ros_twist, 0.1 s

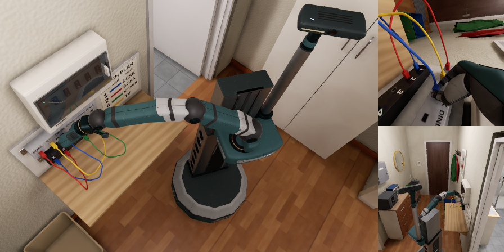R -111 -787 249, -60 -35 -72, 54 -84 -4, 3, tips 19 34 124, 16 58 126, 7 45 63. Base. Camera 526 -562 1373, -43 23 -87, 30 95 11

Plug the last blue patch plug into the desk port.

twist: {linear: {x: -0.015, y: -0.004, z: -0.001}, angular: {x: 0.00, y: 0.00, z: 0.00}}
gripper: {position: 0.000}
thumb: {thumb_x: 0.000, thumb_y: 0.000, thumb_z: 0.000}
index: {index_x: 0.000, index_y: 0.000, index_z: 0.000}
middle: {middle_x: 0.000, middle_y: 0.000, middle_z: 0.000}
cmd_vel: {linear: {x: 0.000, y: 0.000}, angular: {z: 0.00}}
